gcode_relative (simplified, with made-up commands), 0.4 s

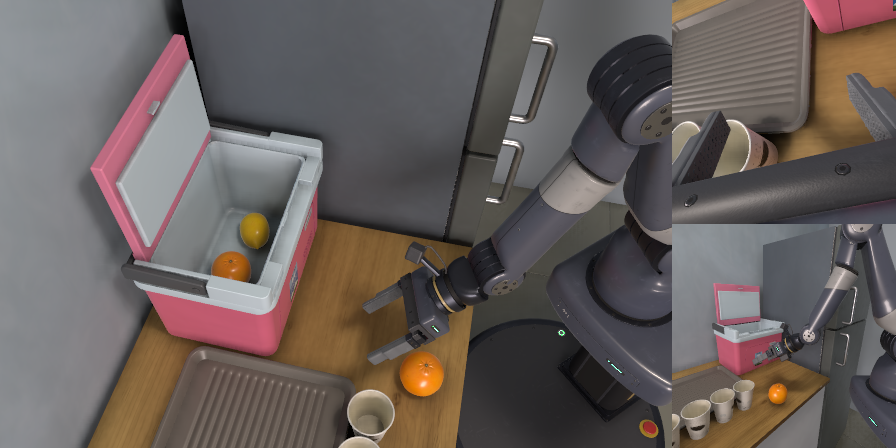R 508 -151 151, 77 -27 -58, -48 -85 -23, 97. Camera 809 231 1090, -31 -51 -80, -85 52 -1

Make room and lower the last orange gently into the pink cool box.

G91 G1 X33.8 Y-61.2 Z65.0 A7.0 B-0.1 C-9.5 S96.5
